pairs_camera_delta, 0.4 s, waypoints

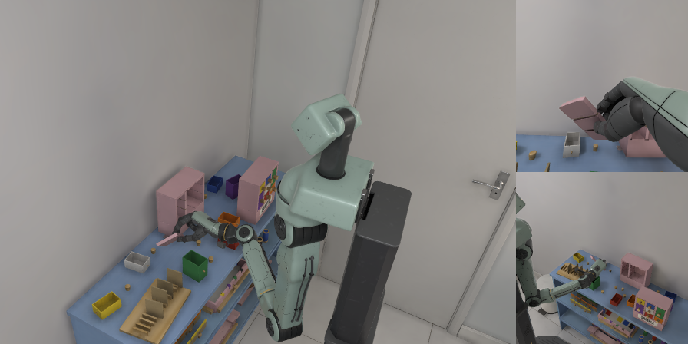R -293 233 1726, -83 48 29, -46 -88 14, 6, tips 19 42 148, 30 67 150, 8 68 150, -14 51 67. Base. Camera 1375, 8 -82 -57

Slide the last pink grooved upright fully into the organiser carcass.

position x=+42 y=-35 z=+72 rotation rx=-15.9 ry=+10.8 rz=+16.2 grip=-6 thumb thumb_x=+1 thumb_y=+13 thumb_z=-4 index index_x=-1 index_y=-8 index_z=-3 middle middle_x=-1 middle_y=-6 middle_z=-2 ring ring_x=+0 ring_y=+0 ring_z=+0
